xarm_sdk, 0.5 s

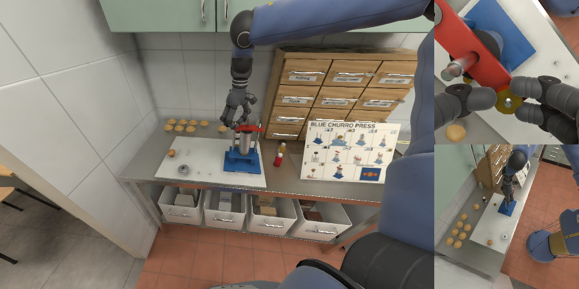R 673 -250 265, -1 0 -100, -42 91 0, 15, tips 0 -22 157, 15 12 158, -15 20 160. Base. Head -14 40. Camera 137 -28 632, 74 -18 -65, -24 -97 0
arm.set_servo_cartesian([673.1, -250.2, 265.1, 179.8, -0.3, -155.1])
arm.set_gripper_position(84)
arm.move_thumb(0.0, -21.6, 157.2)
arm.move_index(15.2, 12.4, 157.7)
arm.move_middle(-15.2, 19.6, 159.9)
base.move(0.0, 0.0, 0.0)
head.move(-14.0, 40.0)

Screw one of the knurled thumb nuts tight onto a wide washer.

arm.set_servo_cartesian([675.2, -248.7, 265.6, 179.8, -0.4, -155.3])
arm.set_gripper_position(130)
arm.move_thumb(0.0, -26.0, 156.9)
arm.move_index(15.2, 16.7, 157.7)
arm.move_middle(-15.2, 23.8, 159.7)
base.move(0.1, 0.0, 0.0)
